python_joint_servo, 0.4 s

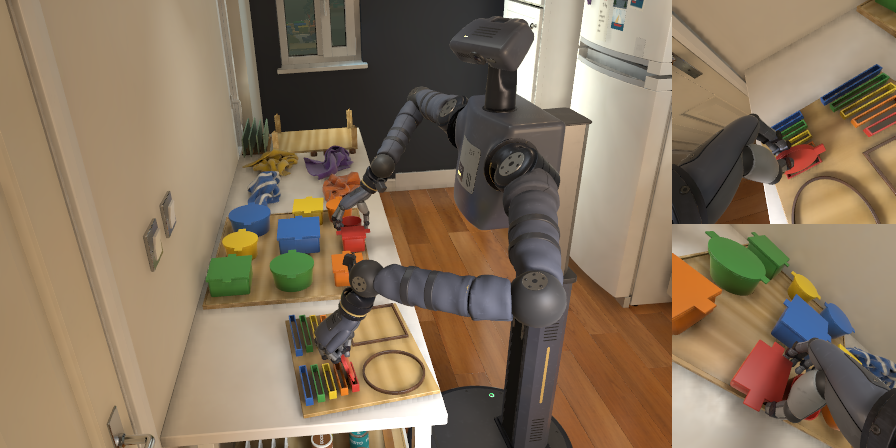R joints 44 86 -81 135 21 -53 79, 376 -322 65, -2 0 -100, 100 -6 -2, 68, tips 16 8 125, 22 91 125, 3 91 125, -12 83 122, -27 85 109. L joints 46 69 -58 109 63 -63 47, 489 319 95, -24 -17 -96, -97 -7 25, 0, tips 15 -39 124, 24 -51 125, 6 -50 125, -10 -43 56, -22 -42 51. Torso joints 782. Base. Camera 564 1279 894, -7 -89 -45, -99 11 -5
right.servo_j([0.763, 1.505, -1.422, 2.362, 0.362, -0.926, 1.375])
right.gripper.move(0.068)
right.move_thumb(0.016, 0.008, 0.125)
right.move_index(0.022, 0.091, 0.125)
right.move_middle(0.003, 0.091, 0.125)
right.move_ring(-0.012, 0.083, 0.122)
right.move_little(-0.027, 0.085, 0.109)
left.servo_j([0.804, 1.207, -1.019, 1.906, 1.098, -1.108, 0.828])
left.gripper.move(0.000)
left.move_thumb(0.015, -0.039, 0.124)
left.move_index(0.024, -0.051, 0.125)
left.move_middle(0.006, -0.050, 0.125)
left.move_ring(-0.010, -0.043, 0.056)
left.move_little(-0.022, -0.042, 0.051)
torso.move(0.782)
base.move(0.000, 0.000, 0.000)

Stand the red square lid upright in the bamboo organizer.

right.servo_j([0.834, 1.464, -1.375, 2.308, 0.679, -1.004, 1.174])
right.gripper.move(0.053)
right.move_thumb(0.016, 0.047, 0.117)
right.move_index(0.020, 0.060, 0.121)
right.move_middle(0.005, 0.074, 0.123)
left.servo_j([0.677, 1.327, -1.016, 2.075, 0.828, -0.894, 1.031])
left.move_thumb(0.022, -0.079, 0.099)
left.move_index(0.017, -0.028, 0.113)
left.move_middle(0.005, -0.032, 0.114)
